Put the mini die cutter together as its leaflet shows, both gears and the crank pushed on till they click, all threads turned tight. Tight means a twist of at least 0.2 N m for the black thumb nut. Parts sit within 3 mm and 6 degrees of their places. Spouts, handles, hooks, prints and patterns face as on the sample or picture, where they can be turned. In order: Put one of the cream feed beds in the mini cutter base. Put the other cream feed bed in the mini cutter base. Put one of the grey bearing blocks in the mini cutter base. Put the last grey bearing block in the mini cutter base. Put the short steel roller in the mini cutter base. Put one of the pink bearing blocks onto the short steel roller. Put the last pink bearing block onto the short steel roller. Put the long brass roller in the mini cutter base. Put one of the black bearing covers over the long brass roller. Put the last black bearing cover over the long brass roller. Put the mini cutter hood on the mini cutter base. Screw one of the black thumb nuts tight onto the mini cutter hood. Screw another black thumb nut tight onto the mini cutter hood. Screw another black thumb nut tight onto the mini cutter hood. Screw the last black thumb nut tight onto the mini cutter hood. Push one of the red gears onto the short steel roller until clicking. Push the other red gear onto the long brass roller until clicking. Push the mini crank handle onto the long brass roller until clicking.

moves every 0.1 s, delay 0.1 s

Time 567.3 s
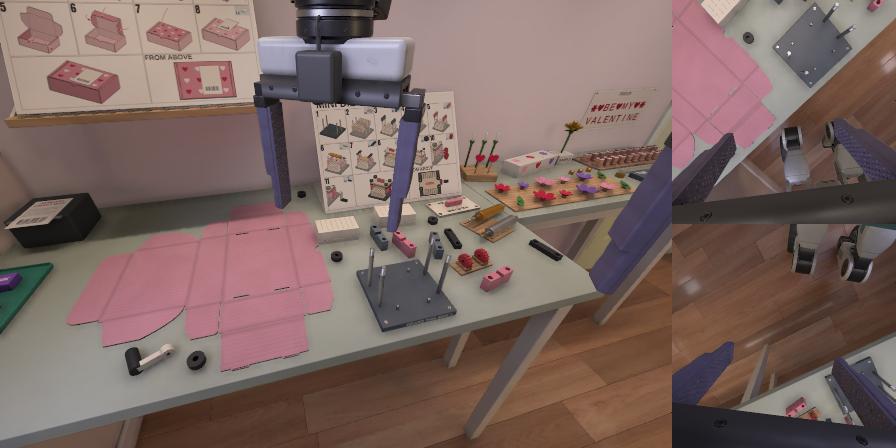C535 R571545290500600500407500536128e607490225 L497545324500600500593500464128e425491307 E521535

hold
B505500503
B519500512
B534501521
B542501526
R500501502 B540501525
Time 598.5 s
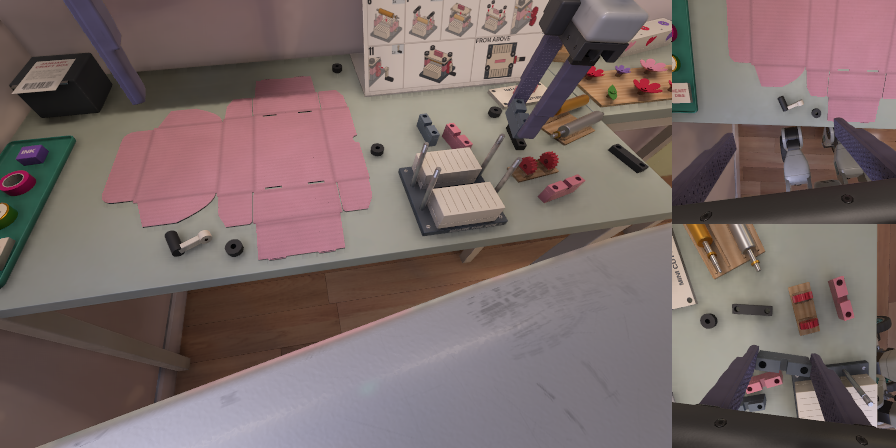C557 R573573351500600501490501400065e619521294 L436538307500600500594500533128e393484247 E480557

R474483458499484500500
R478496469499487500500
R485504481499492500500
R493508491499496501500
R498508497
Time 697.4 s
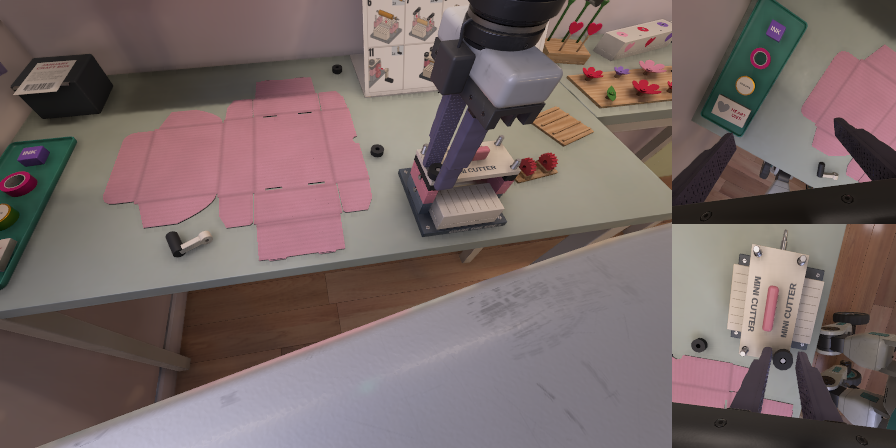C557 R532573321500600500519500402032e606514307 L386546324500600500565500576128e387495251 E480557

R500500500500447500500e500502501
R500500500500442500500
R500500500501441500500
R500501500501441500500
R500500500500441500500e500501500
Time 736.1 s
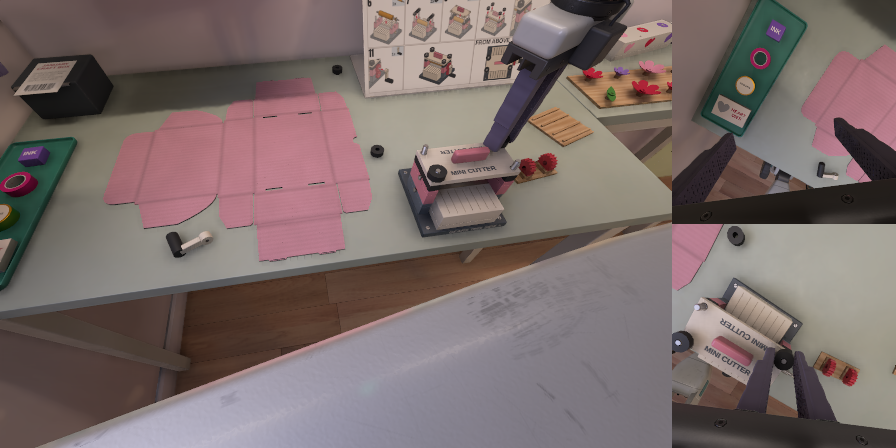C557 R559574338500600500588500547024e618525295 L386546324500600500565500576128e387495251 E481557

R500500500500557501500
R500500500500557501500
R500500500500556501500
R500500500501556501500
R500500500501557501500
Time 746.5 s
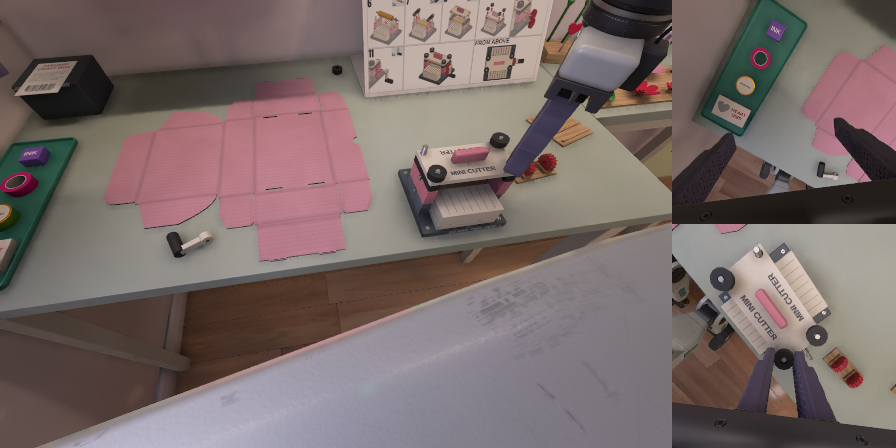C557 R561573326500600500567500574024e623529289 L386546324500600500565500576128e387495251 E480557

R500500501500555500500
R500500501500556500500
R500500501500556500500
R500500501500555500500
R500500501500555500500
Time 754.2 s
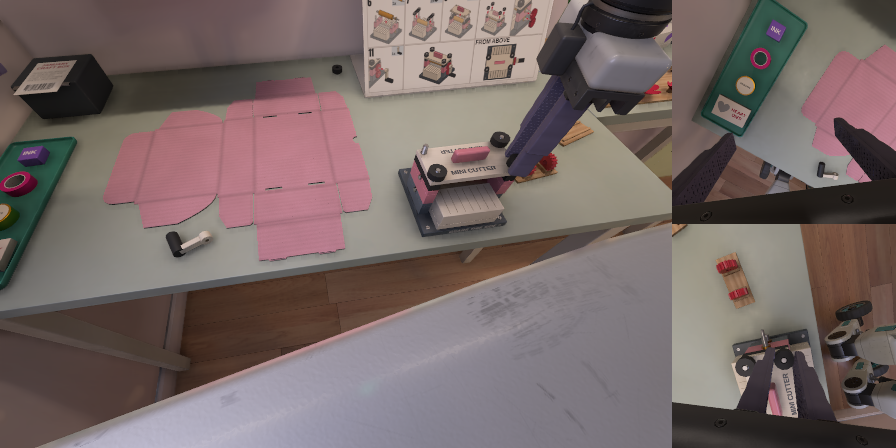C557 R561573326500600500480500402024e623528289 L386546324500600500565500576128e387494251 E480557

R500500500500499500500
hold
R500500499500495500500
R500500500500475500500
R500500500500453500500
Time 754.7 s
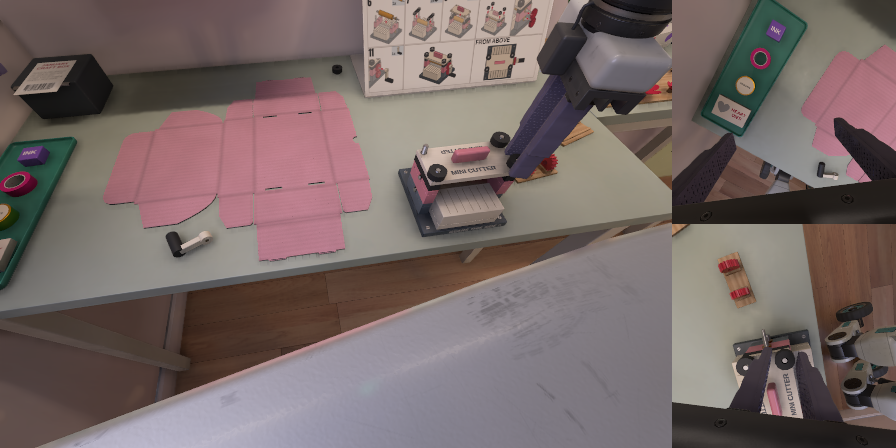C557 R561573326500600500483500401032e623528289 L386546324500600500565500576128e387494251 E481557

R500500500500443500500
R500500500500441500500
R500500500500441500500
R500500500500441500500e500498498
R500500500500441500500
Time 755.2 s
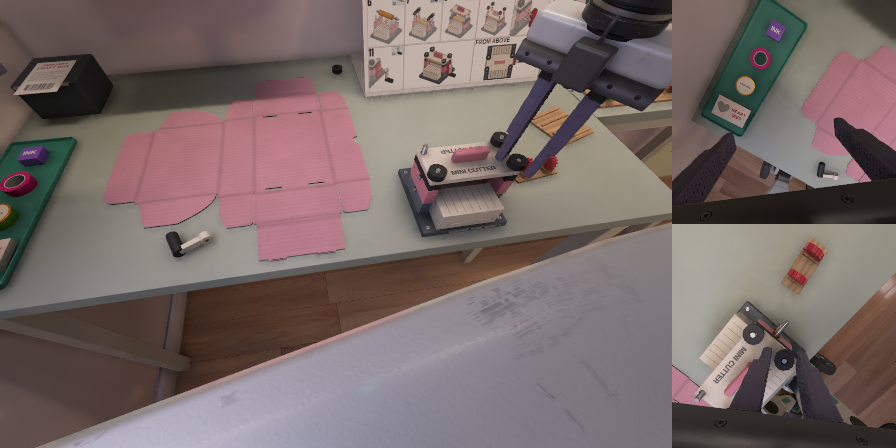C557 R561573326500600500575500434032e623528289 L386546324500600500565500576128e387494251 E480557

R500500500500441500500
R500501500500441500500
R500500500500441500500
R500500500500441500500
R500500500500441500500
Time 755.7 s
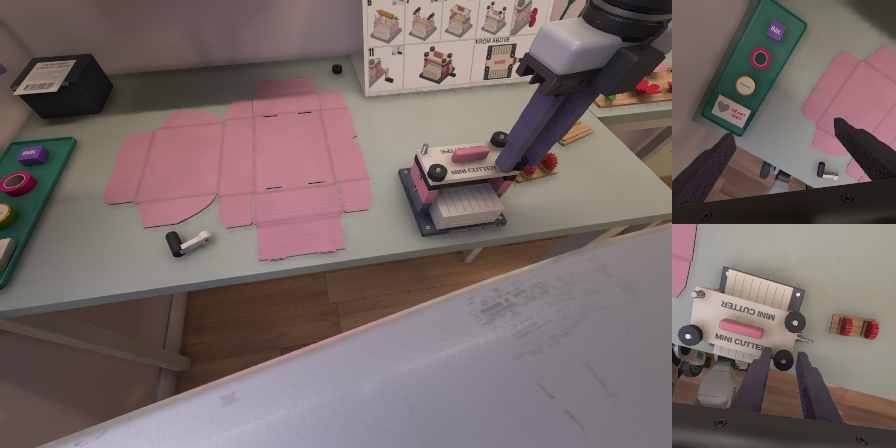C557 R561573326500600500592500539032e623528289 L386546324500600500565500576128e387494251 E481557

R500500500500441500500
R500500500500441500500
R500500500500441500500e500497498
R500500500500441500500
R500500500500441500500
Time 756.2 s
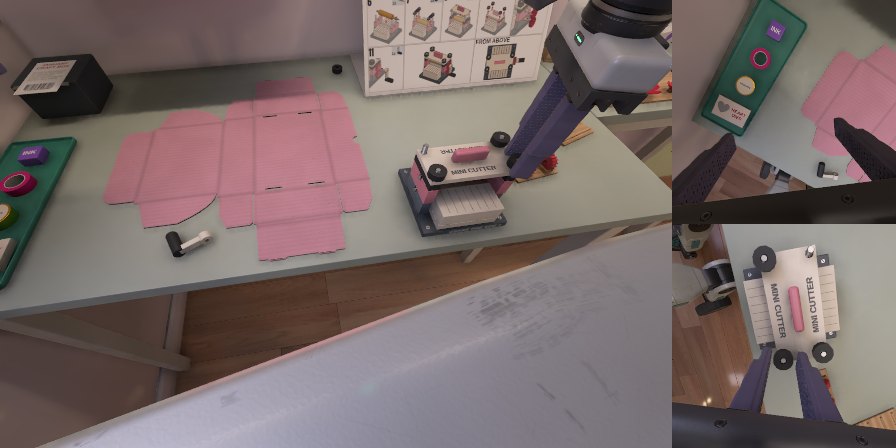C557 R561574326500600500505500600032e623528289 L386546324500600500565500576128e387494251 E481557

R500500500500441500500
R500500500500441500500
R500500500500441500500
R501500500500441499500
R501500500500445499468
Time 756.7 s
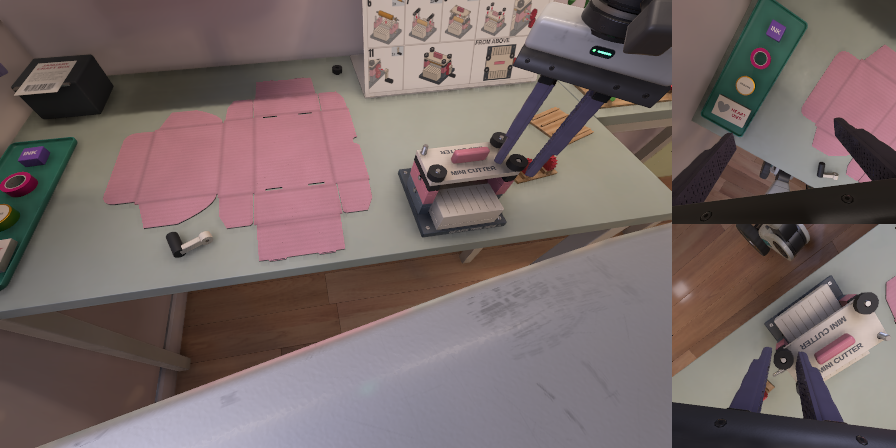C557 R561574326500600500412500548032e623529289 L386546324500600500565500576128e387494251 E480557

R500500500500466500500
R499500500500488500500
hold
R500500500
hold
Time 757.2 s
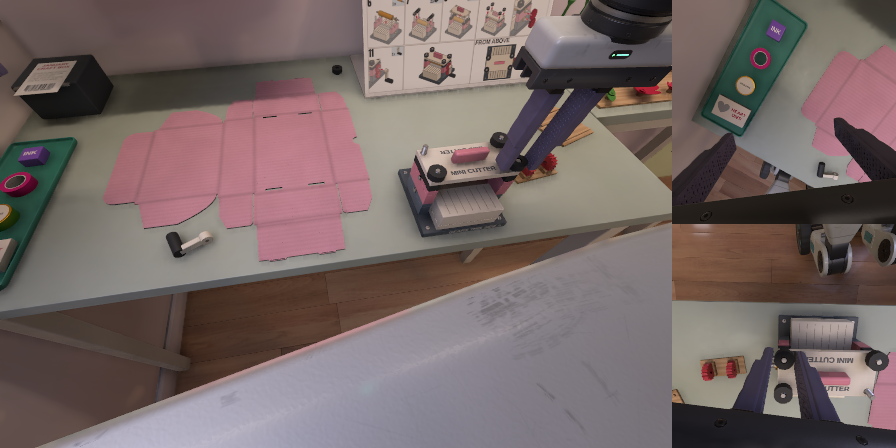C557 R561574326500600500400500497024e623529289 L386546324500600500565500576128e387494251 E480557

R500500500500504500500
R500500500500525500500
R500500500500548500500
R500500500500557500500e500498498
R500500500500559500500
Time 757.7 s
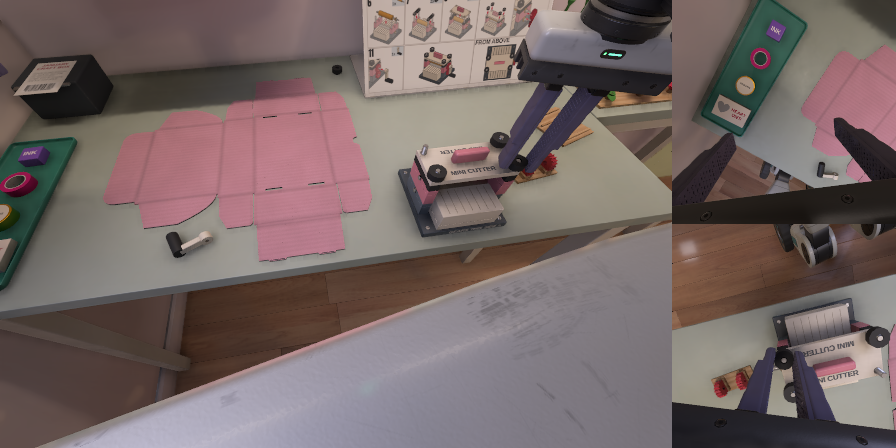C557 R561574326500600500406500534023e623529289 L386546324500600500565500576128e387494251 E480557

R500500500500559500500
R500500500500559500500
R500500501500559500500
R500500501501559500500
R500500501501559500500
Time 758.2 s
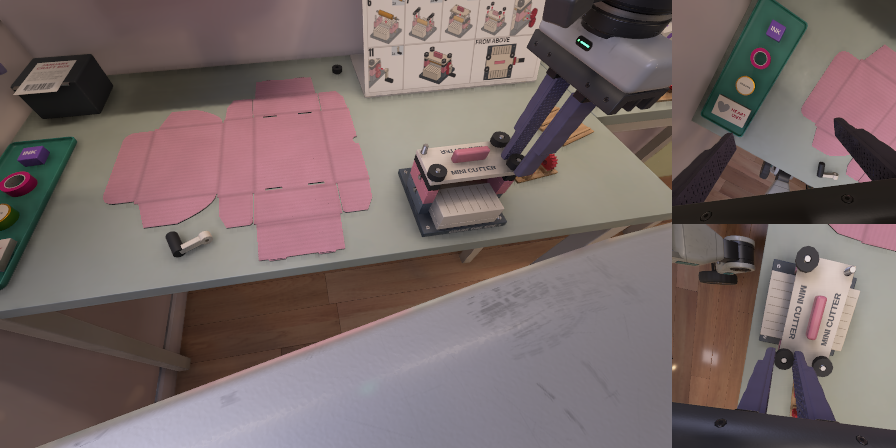C557 R561573326500600500489500599023e623529289 L386546324500600500565500576128e387494251 E480557

R500500501501559500500
R500500501501559500500e500498498
R500500501501559500500
R500500501501559500500
R500500501501560500500
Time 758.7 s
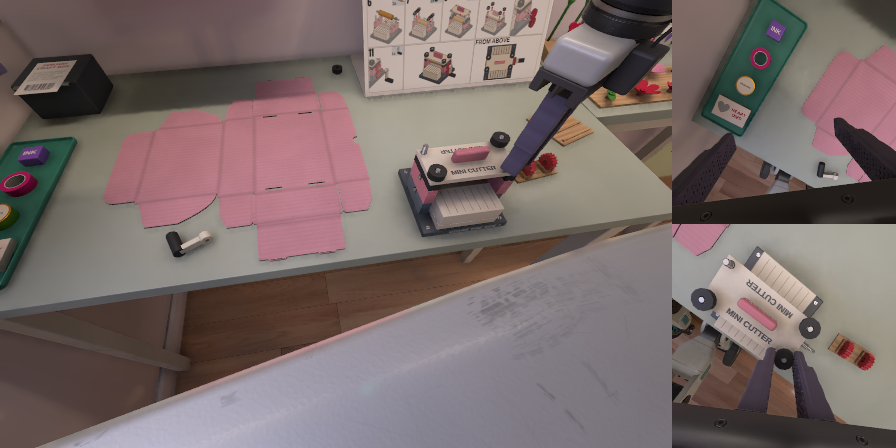C557 R561574326500600500585500553023e623528289 L386546324500600500565500576128e387494251 E481557

R500500501501560500500
R500500501501559500500
R500500501500559500500
R501500501500559500500e499496498
R501500501500559499500
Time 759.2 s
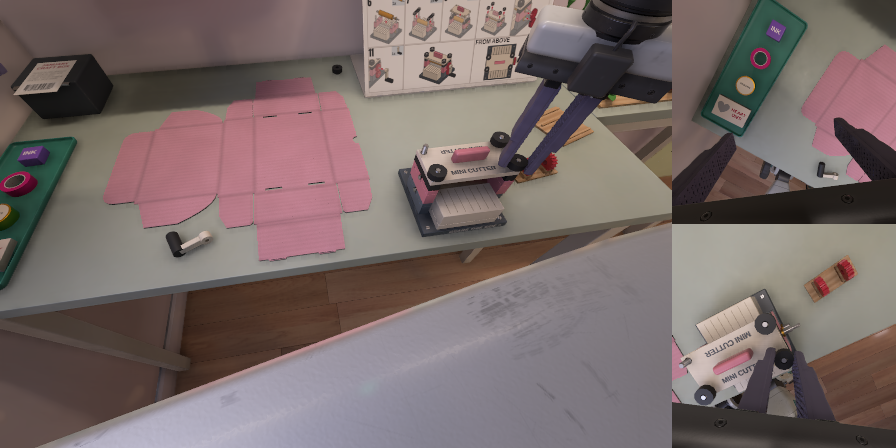C557 R561574326500600500585500447023e623529289 L386546324500600500565500576128e387494251 E480557

R501500501500559499500
R501500501500559500500
R501500501500555500500
R501500501500535500500
hold
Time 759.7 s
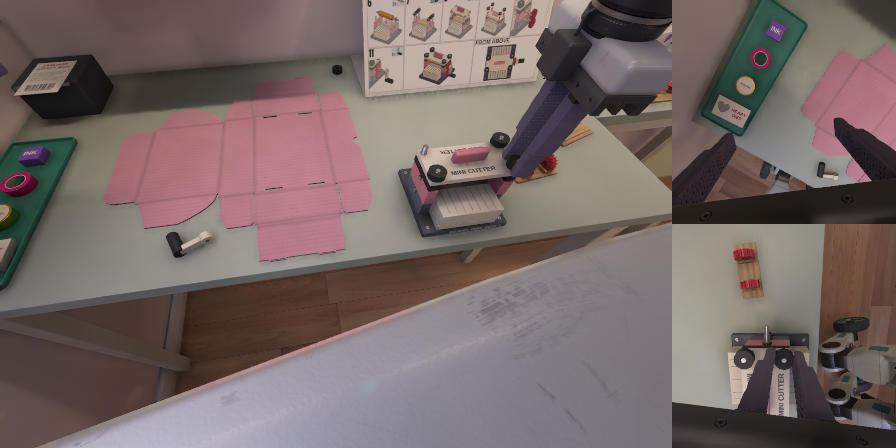C557 R561574326500600500491500400023e623528289 L386546324500600500565500576128e387494251 E481557

hold
hold
R501500501500500499510
R501500501500500499509
hold
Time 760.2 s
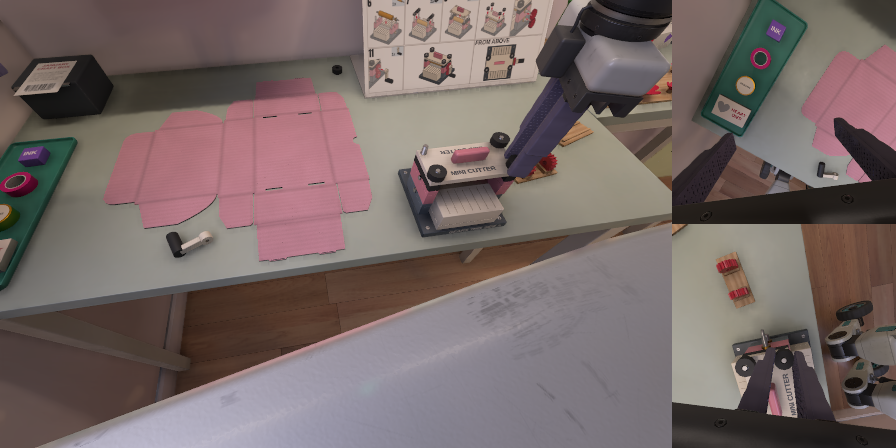C557 R561574326500600500480500402023e623528289 L386546324500600500565500576128e387494251 E480557

hold
hold
hold
R500500499500486500500
R500500499500462500500
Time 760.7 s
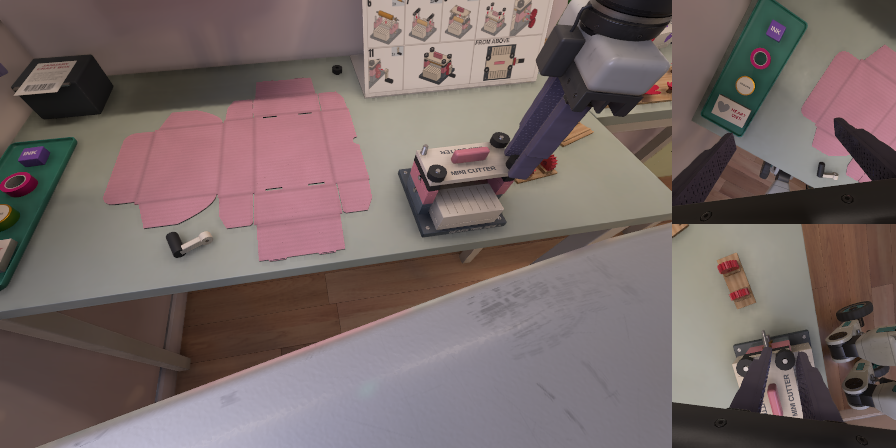C557 R561574326500600500483500401032e623528289 L386546324500600500565500576128e387494251 E480557

R500500500500446500500
R500500500500442500500
R500500500500441500500
R500500500500441500500
R500501500500441500500
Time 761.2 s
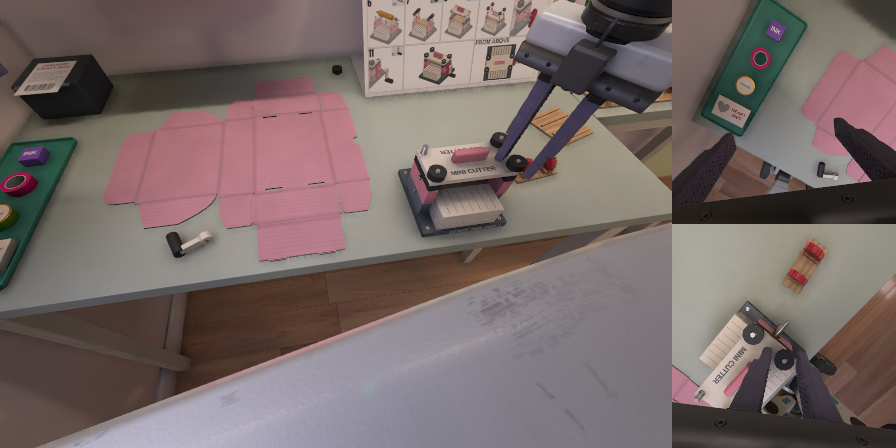C557 R561574326500600500575500434032e623529289 L386546324500600500565500576128e387494251 E480557

R500500501500441500500e500498499
R500500500500441500500
R500500500500441500500
R500500500500441500500
R500500500500441500500
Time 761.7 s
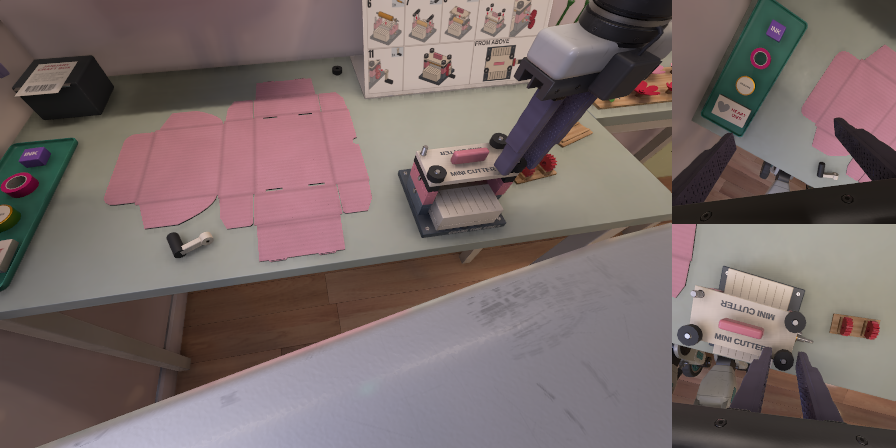C557 R561574326500600500592500539032e623529289 L386546324500600500565500576128e387494251 E481557

R500500500500441500500
R500500500500441500500
R500500500500441500500
R500500500500441500500e500498498
R500500500500441500500
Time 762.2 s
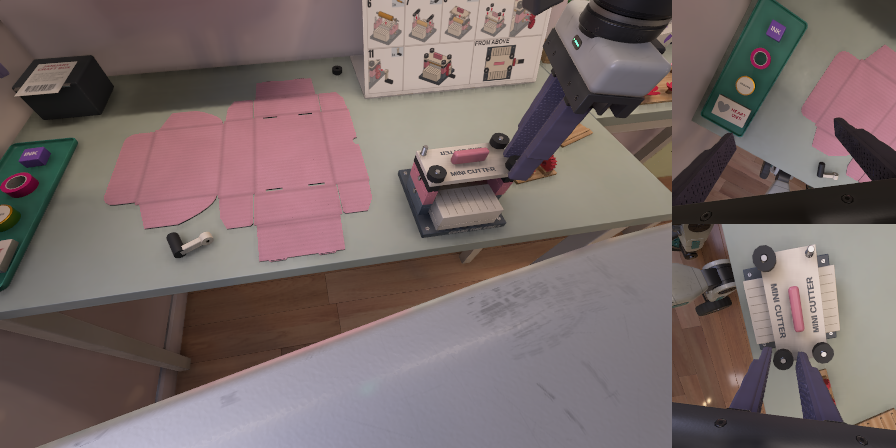C557 R561574326500600500505500600032e623529289 L386546324500600500565500576128e387494251 E481557

R500500500500441500500
R500500500500441500500
R500500500500441500500
R500500500500441500500
R500500500500441500500
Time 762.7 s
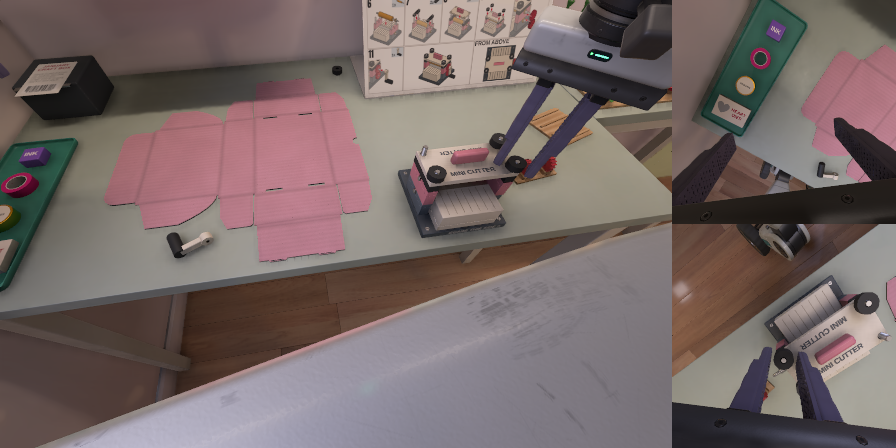C557 R561575326500600500412500548032e623529289 L386546324500600500565500576128e387494251 E481557

R500500500500454500468
R500500500500478499500
hold
R500500500500500500500
hold
